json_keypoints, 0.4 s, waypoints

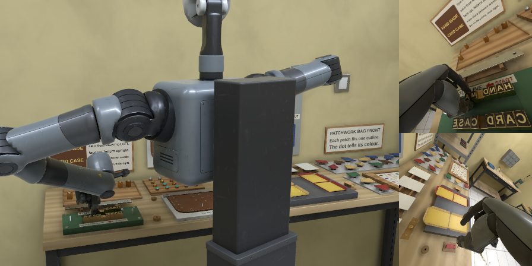R 318 -457 223, 1 0 -100, -65 -76 -1, 12, tips 16 26 123, 25 66 125, 6 44 75, -13 40 67. L 465 163 40, 10 -2 -99, -99 -2 -10, 5, tips 16 -31 123, 25 -60 125, 6 -45 63, -14 -42 57. Base. Camera -787 705 578, 77 -61 -21, -62 -78 0
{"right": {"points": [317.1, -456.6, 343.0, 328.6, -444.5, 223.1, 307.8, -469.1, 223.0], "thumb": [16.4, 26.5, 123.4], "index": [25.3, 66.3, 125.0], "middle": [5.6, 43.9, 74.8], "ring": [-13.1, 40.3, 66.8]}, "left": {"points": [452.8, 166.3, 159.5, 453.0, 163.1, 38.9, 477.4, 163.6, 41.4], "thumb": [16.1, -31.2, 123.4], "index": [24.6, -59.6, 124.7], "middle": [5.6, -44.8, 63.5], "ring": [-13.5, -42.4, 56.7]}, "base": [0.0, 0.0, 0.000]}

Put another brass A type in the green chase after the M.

{"right": {"points": [317.2, -456.7, 343.0, 328.9, -444.2, 223.1, 307.7, -469.3, 222.9], "thumb": [16.5, 26.2, 123.5], "index": [24.9, 66.9, 124.9], "middle": [5.6, 43.9, 74.4], "ring": [-13.3, 40.3, 66.9]}, "left": {"points": [464.2, 160.3, 157.8, 456.6, 160.5, 37.6, 476.6, 161.0, 38.0], "thumb": [17.6, -40.8, 120.5], "index": [23.6, -50.0, 121.4], "middle": [5.6, -44.8, 63.4], "ring": [-13.4, -42.5, 56.6]}}
